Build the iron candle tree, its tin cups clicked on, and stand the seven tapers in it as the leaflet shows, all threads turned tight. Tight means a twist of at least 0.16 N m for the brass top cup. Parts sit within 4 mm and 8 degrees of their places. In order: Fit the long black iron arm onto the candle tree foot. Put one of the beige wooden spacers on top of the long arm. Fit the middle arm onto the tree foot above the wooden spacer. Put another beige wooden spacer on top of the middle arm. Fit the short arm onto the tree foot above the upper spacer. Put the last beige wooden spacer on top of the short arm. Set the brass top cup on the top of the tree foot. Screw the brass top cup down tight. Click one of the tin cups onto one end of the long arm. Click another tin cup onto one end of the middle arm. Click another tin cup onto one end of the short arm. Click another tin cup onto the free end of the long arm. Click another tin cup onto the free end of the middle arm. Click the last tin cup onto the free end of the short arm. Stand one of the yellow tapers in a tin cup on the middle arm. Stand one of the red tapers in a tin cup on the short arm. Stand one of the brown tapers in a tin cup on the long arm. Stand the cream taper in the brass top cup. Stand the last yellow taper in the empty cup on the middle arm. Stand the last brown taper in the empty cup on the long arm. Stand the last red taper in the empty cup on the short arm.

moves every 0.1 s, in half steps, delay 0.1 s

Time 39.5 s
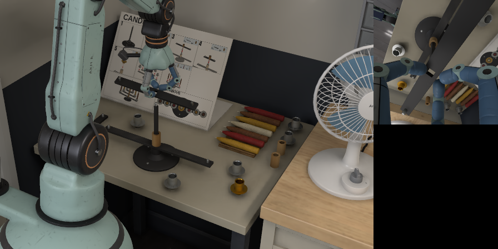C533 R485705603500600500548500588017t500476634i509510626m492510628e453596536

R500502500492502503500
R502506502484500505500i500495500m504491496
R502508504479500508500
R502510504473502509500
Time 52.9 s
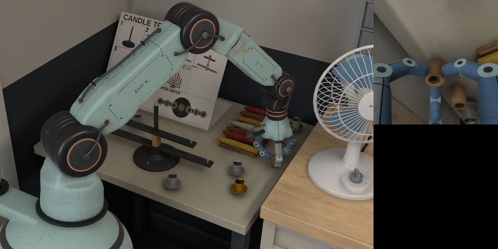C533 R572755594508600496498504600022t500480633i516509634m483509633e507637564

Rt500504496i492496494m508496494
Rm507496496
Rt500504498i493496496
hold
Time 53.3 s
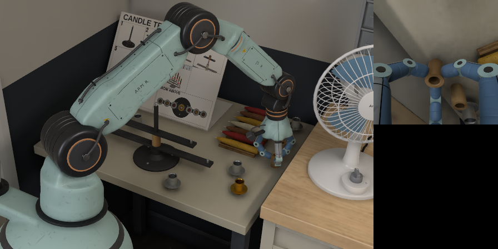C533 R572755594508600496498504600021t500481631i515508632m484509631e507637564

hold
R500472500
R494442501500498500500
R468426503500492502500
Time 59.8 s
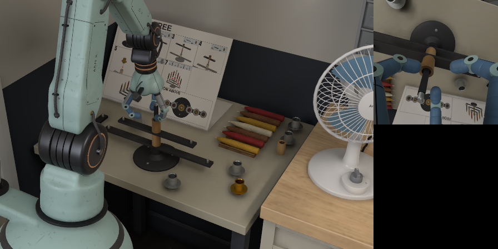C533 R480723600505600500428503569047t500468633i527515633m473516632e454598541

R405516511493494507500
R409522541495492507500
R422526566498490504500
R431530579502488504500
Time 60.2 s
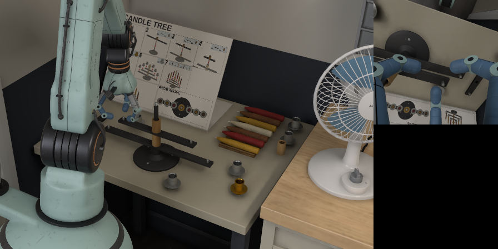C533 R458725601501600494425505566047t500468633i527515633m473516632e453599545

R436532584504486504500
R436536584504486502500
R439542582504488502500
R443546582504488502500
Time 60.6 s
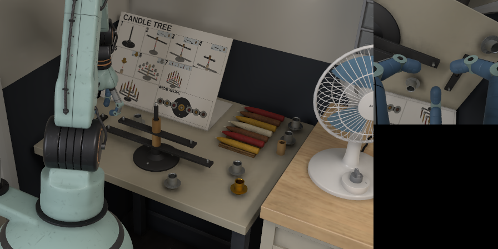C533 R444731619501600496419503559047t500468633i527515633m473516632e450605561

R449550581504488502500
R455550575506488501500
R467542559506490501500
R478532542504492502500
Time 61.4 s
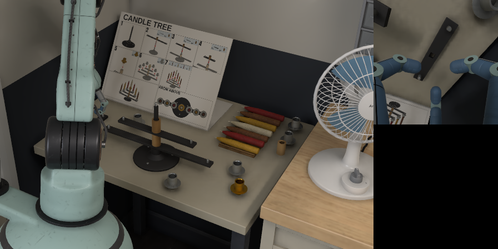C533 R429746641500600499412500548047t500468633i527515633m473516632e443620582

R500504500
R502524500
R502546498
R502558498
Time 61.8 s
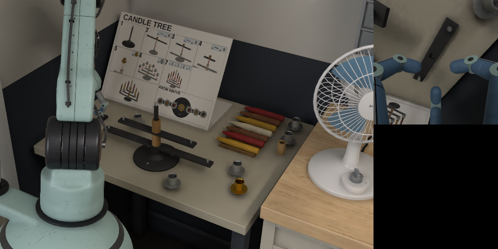C533 R430748641500600500412500548047t500468633i527515633m473516632e443621583

R502556500
R502544500
R500534500
R500518500
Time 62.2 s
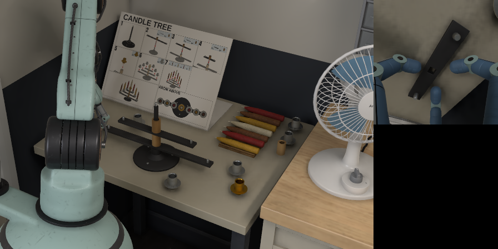C533 R430759641500600499412500548047t500468633i527515633m473516632e442627589

hold
Rt500504501i496498501m504498501
R500506500
Rt500504500
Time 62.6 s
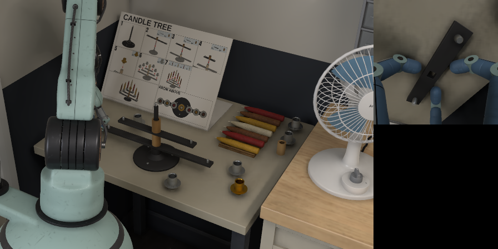C533 R430761641500600500412500548046t500469632i527515632m473516632e442628590

Rt500506500i496498500m504497500
Ri496498500m504497500
hold
Rt500498501i501501501m504498501
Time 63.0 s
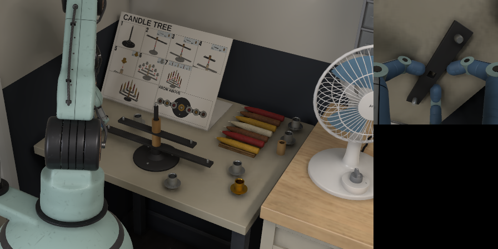C533 R430761641500600500412500548035t500475632i522513632m478513632e442628590

hold
Rm504497501
Rt500499500i500500501m500499500
Rt500504498i494497497m505497497
Rt500509496i488493494m510494494
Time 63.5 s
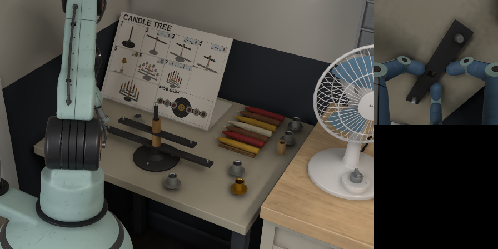C533 R430761641500600500412500548033t500474632i522513632m481511632e442628590

Rt500512495i485491491m513492491
Ri490492494
Rt500512496i493491495m508491494
Ri497491497m505490496
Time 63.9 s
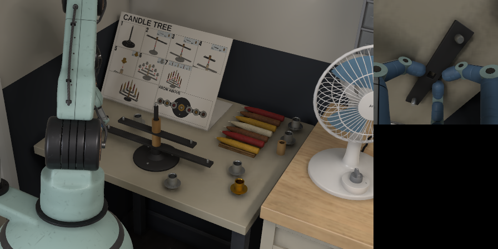C533 R430761641500600500412500548022t500475631i512511629m489511629e442628590

Rt500512495m503490496
Ri497490496m503489496
hold
R500500500
R500490500t500513494i498490496m502488496
R500480500
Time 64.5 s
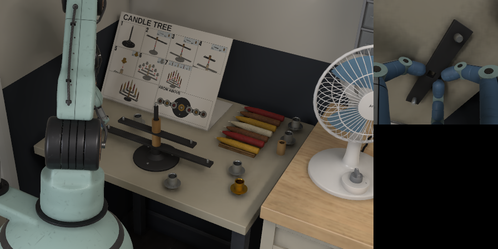C533 R430761641500600499412500548021t500475632i512511630m490511630e442628590

R500470500
R506458495500504500500t500513492i499489496m501488495
R515442491500512500500t500513494i494493494m507492493
R529434485500522500500
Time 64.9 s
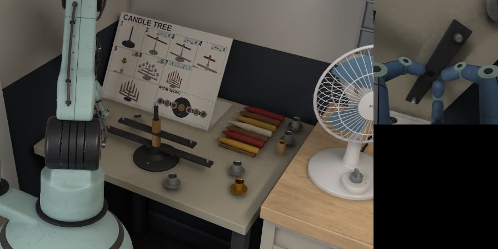C533 R431753640500600500414500550021t500475632i512510630m490510630e443624587

R542434476500530500500
R548440471498536500500
R550446471498538500500
R550448473500538500500t500512493i496491495m504490494
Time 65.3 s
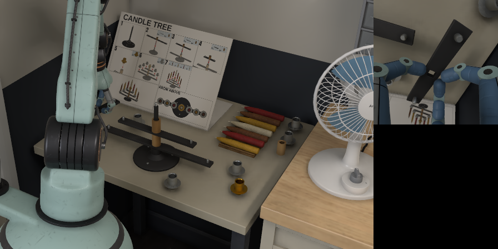C533 R440740635500600500428500569019t500476633i510511629m492511629e447615576

R548450473500538500500
R550450471500538498500
R550450471500538498500
R550450471498538500500
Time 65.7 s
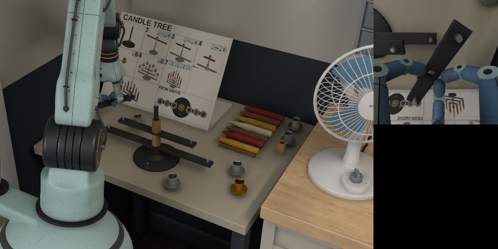C533 R451729629500600500451500587019t500476633i510511629m492511629e451608566

R550452471498536500500
R550454471500538498500
R548454471500538498500
R547456469500538500500m503490494
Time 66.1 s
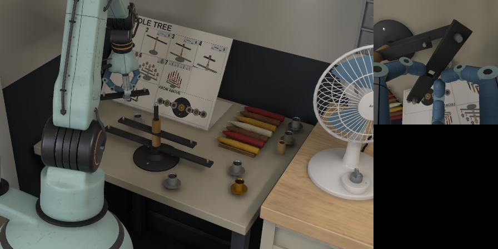C533 R461719623501600500478500597019t500476633i510511629m492511629e454603555

R547460469500538500500
R547464467500538498500
R547466465500538498500
R545470464500538500500
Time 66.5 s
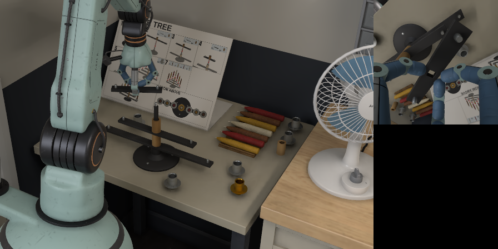C533 R472710616501600501507499600019t500476633i510511629m492511629e454599546

R543476462498536500500i497490495m502489495
R543482462498536500500
R541490462500536500500
R533496467500532500500
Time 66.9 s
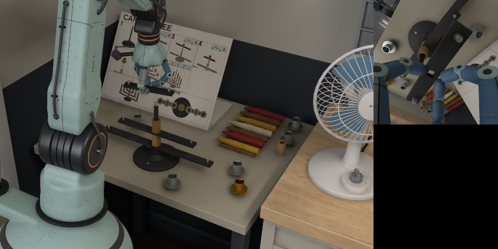C533 R481705608500600500534500594019t500475633i510511629m492511629e454597539

R526498473500524500500
R515498485498514500500i496493495m504492494
R505498493
hold
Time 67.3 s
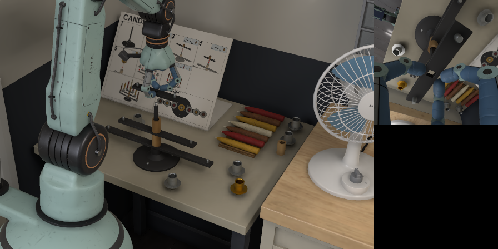C533 R486705603500600500548500588019t500475633i510511629m492511629e453596536

R500500500500500500500
hold
R500502500496500502500
R500508502490500505500
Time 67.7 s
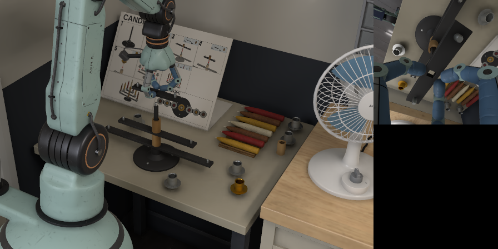C533 R486705603500600500548500588019t500476633i510511629m492511629e453596536

R502514504485500507500
R500516504481502510500
R500516504483502508500
R500514502488500505500
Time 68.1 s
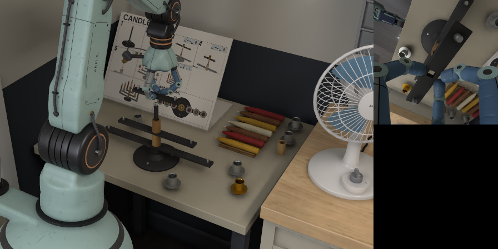C533 R486708603494599488549514586019t500476633i510511629m492511629e457599543

R500512500492500505500
R500514500
R500516500
R500516500
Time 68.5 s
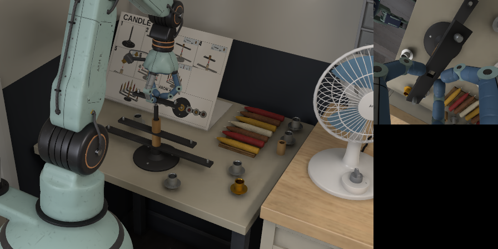C533 R486712603491598483548519586019t500476633i510511629m492511629e459601549

R500514500
hold
hold
hold
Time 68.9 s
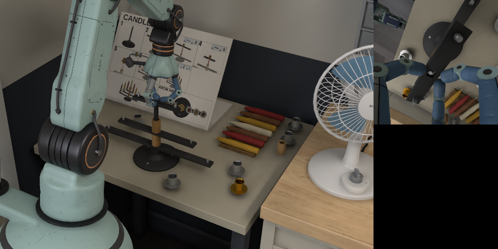C533 R486714603491598483548519586019t500476633i510511629m492511629e460601550

R500502498510500495500
R500508498517500490500
R498514496521500490500
R498520498523498490500
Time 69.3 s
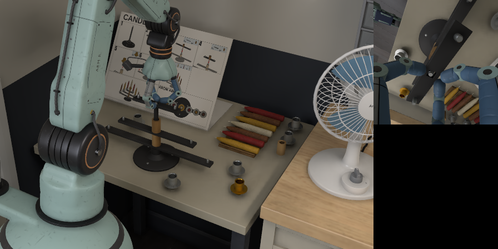C533 R486716603496600491549510587019t500476633i510511628m492511629e458600547

R500534498515498493500
R500544500
R500540500
R500528500
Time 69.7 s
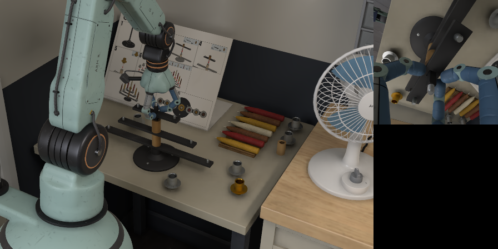C533 R486723603500600500548500588019t500476633i509511628m492511629e458600546

R500514500
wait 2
R500500500t500509495i497495497m502493497
Rt500503498i499498499m501498499
Rt500499500i501501500m499501500
Rt500497500i503502500m497502500
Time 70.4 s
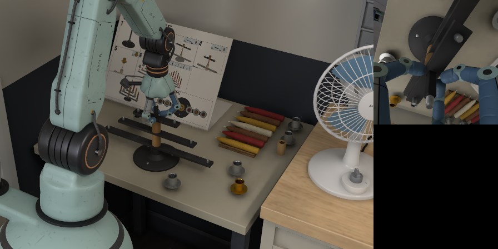C533 R486727603500600500548500588019t500476633i509511628m492511628e459601548

Rt500495499i505503500m495503500
Rt500490502i514505503m485506503
Rt500493501i514504503m485504503
Rt500498500i512502503m487502503
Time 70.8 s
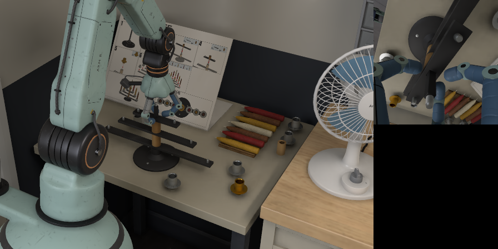C533 R486726603500600500548500588035t500468633i517515629m484515630e459601548

R500496500i507501502m492500502
R500472500
R500446500t500501500i502500501
R502426498
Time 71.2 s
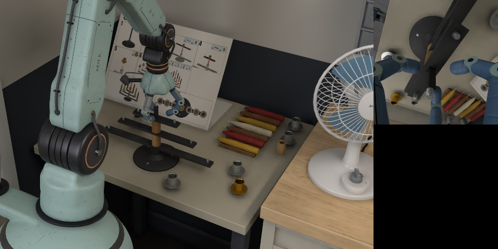C533 R486722603500600500548500588046t500468633i526516632m474516632e458600547

R510424499
R547452504498494500500
R583488508496486500500
R603516508496484500500
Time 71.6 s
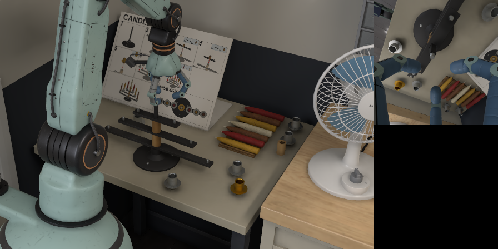C533 R492710603500600500545500589046t500468633i527516632m473516632e455598540

R605530508498484500500
R603534508498484498500
R601534509498484498500
R603536510500484498500
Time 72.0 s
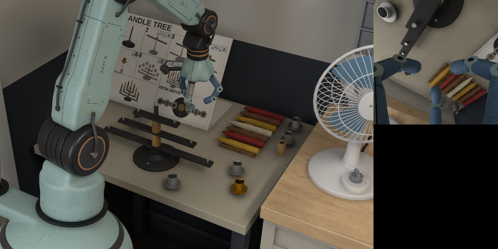C533 R515716605499600497534503594046t500468633i527516632m473516632e466603551

R603538510500484498500
R601538509500484500500
R603540508500484500500
R603540508502484498500
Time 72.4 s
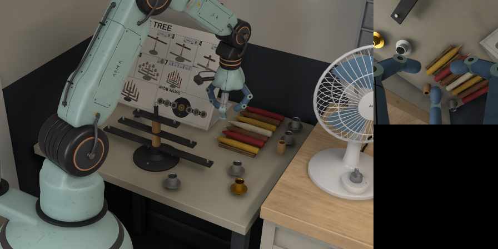C533 R537724607498600497522503597046t500468633i527516632m473516632e481613559

R601540509502484498500
R599540509502482498500
R599540507502482498500
R599538507504484498500
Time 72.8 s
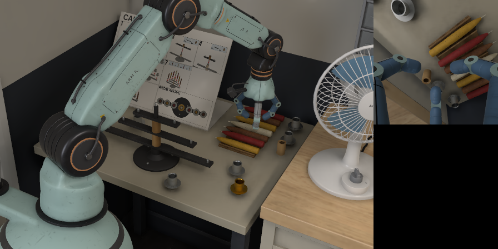C533 R557731608498600498511503599046t500468633i527516632m473516632e496626565

R593538507504484496500
R573532507502488496500
R551522503502492498500
R526510504
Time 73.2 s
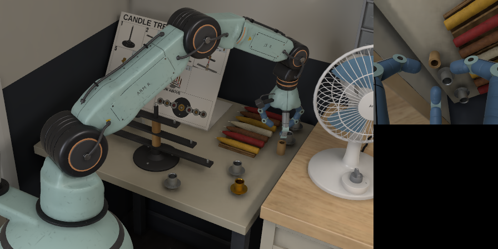C533 R577739610499600499499501600046t500468633i527516632m473516632e509642567

hold
hold
hold
R498524500
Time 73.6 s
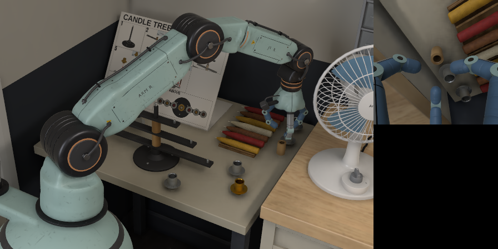C533 R579740610500600500498500600046t500468633i527516632m473516632e511645567

R496546500
R496556502
R496554500
R498544500
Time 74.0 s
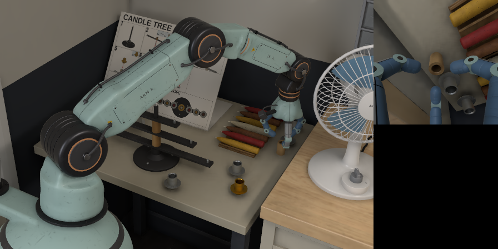C533 R579750610500600500498500600046t500468633i527516632m473516632e512648568

R500532500
R500516500
hold
R500500500
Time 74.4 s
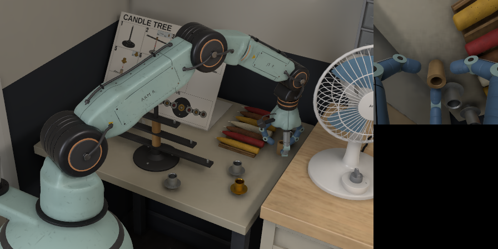C533 R578755610500600500498500600046t500468633i527516632m473516632e513652569

Rt500504500i496498501m504498501
hold
Rt500504500i496497500m504497500
Rt500506500i495497500m505497500
Ri495497500m505497500
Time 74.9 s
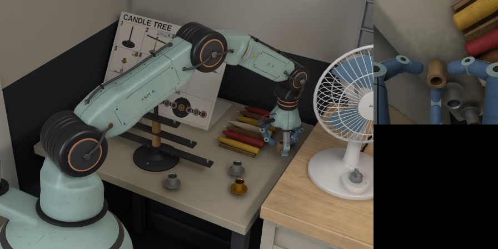C533 R579755610500600500498500600038t500472633i523514633m477513633e513652569

Rt500505500
Rt500503500i495497500m505497500
Rt500503500i495497500m505497500
Rt500503500i495497500m505497500
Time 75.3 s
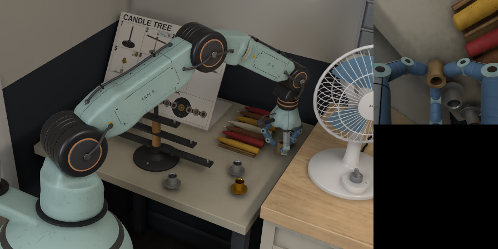C533 R579755610500600500498500600026t500478633i518511633m482510633e513652569

Rt500504500i495497500m505497500
Rt500500499i498499498m502499498
Rt500502497i496498496m504498496
Rt500504496i493496494m507496494
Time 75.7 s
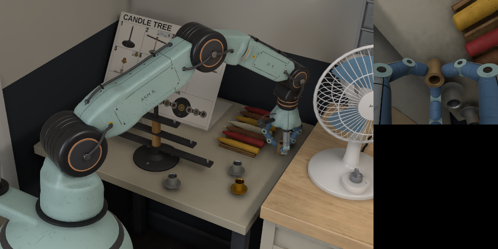C533 R579755610500600500498500600022t500479634i516509634m484509634e513652569

Rt500505497m508496495
Rm507496496
hold
hold
R500474500
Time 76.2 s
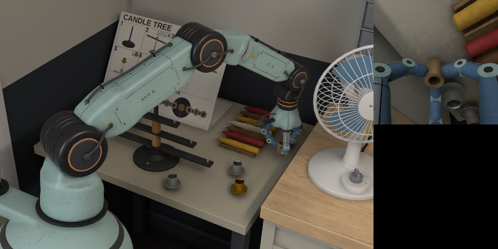C533 R579755610500600500498500600020t500479632i515508632m485508632e513652569

R494446501500498500500
R472430499
R445428497498496500500
R425432495496494502500
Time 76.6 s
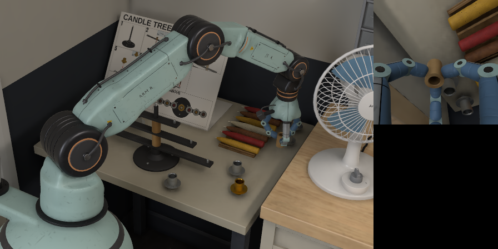C533 R576746610500600500498500600020t500479632i515509632m485508632e510645568

R413442492496494502500
R409450490496494502500
R407450491498492502500
R407452491498492502500
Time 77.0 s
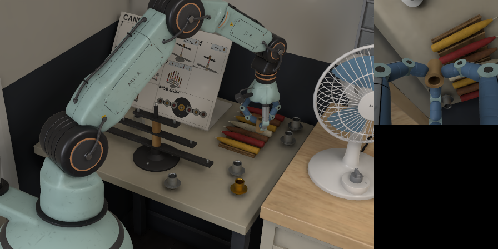C533 R561734609500600498494502600020t500479632i515509632m485508632e497627565

R407452491498494500500
R405454493498494500500
R405454491500492502500
R405456491500492502500
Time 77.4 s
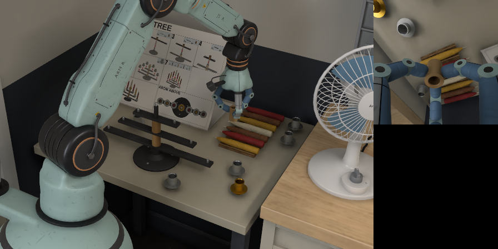C533 R538722607500600497488503599020t500479632i515509632m485508632e481613559

R405456491500492502500
R405456491500492502500
R405458489500492502500
R403458489500492500500
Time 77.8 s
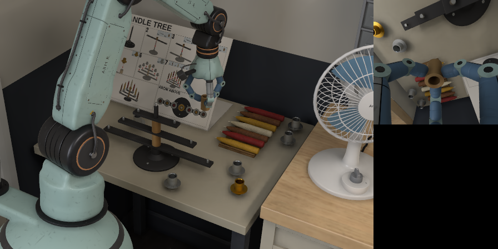C533 R517712604500600498482502598020t500479632i515509632m485508632e467603550

R405460491500492500500
R405464491500492502500
R411468490502492504500
R429476493502494504500
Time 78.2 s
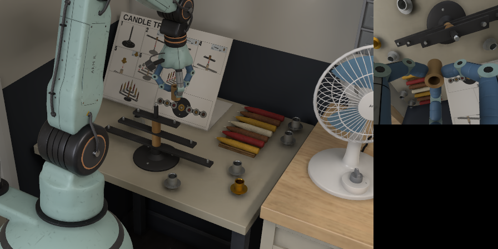C533 R496703602501600499476501597020t500479632i515509632m485508632e455597538

R451486495500496502500
R476494498
R492498501
hold
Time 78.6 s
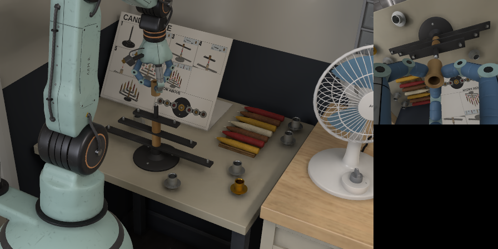C533 R484700601501600500472500596020t500479632i515509632m485508632e451595532

hold
R502518504
R503534506
R502536504
